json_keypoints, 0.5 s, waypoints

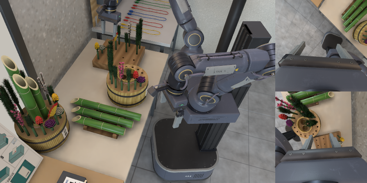R 537 -176 382, 8 15 -98, 88 -47 0, 57. L 296 403 433, 3 1 -100, 26 -97 0, 110. Base. Camera 465 936 1142, -6 -67 -74, -100 5 3
{"right": {"points": [527.0, -194.8, 500.6, 502.9, -158.1, 382.4, 570.8, -194.6, 382.4]}, "left": {"points": [292.3, 402.1, 552.6, 312.8, 340.4, 432.7, 279.3, 466.0, 432.7]}, "base": [0.0, 0.0, 0.000]}

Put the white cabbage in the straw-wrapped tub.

{"right": {"points": [556.0, -328.0, 382.7, 545.6, -281.4, 264.6, 598.2, -348.4, 264.3]}, "left": {"points": [292.2, 402.2, 552.5, 312.7, 340.5, 432.5, 279.2, 466.1, 432.6]}, "base": [0.1, 0.0, 0.000]}
